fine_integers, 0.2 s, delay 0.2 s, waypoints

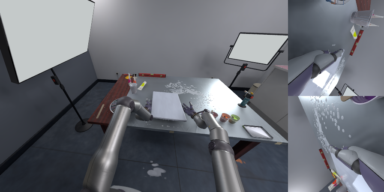R 842 -14 876, 49 75 44, 61 6 -79, 37, tips 76 96 95, 32 145 119, 5 154 127, -20 144 123. L 770 252 876, 83 -35 44, -54 -28 79, 38, tips 76 -97 95, 32 -146 118, 5 -156 125, -20 -141 124. Camera 49 36 1459, 73 33 -59, 41 -91 0
84168,-1392,87621,-11687,518,-9536,3672,7550,9645,9532,3182,14534,11871,550,15400,12686,-2039,14377,12269,77031,25233,87649,11667,4190,14680,3776,7566,-9657,9538,3186,-14574,11850,550,-15591,12496,-2010,-14089,12396

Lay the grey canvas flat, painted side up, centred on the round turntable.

83561,-1478,91539,-11603,592,-9386,3606,7536,9630,9536,3224,14543,11862,550,15409,12627,-2041,14527,12063,76504,25132,91646,11675,4100,14747,3766,7561,-9653,9548,3174,-14577,11847,550,-15567,12592,-2043,-14698,11922
